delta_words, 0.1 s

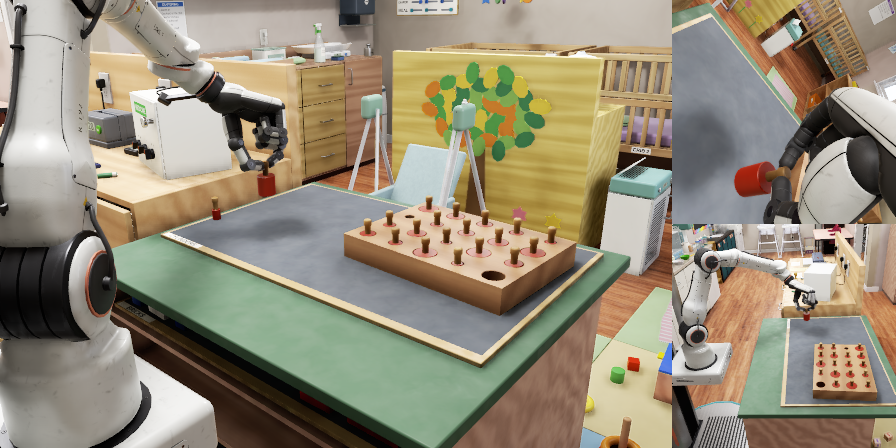R -149 321 1192, 30 94 -17, 67 -8 73, 2, tips 25 48 154, 26 80 157, 9 64 89, -14 60 79, -31 59 72. Base. Camera 494, -1 35 94, 100 3 0

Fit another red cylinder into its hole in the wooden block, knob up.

R right 44 near 33 cw 5 close 2t501507497i501493497m500500500r500500500l501500500 B500500500
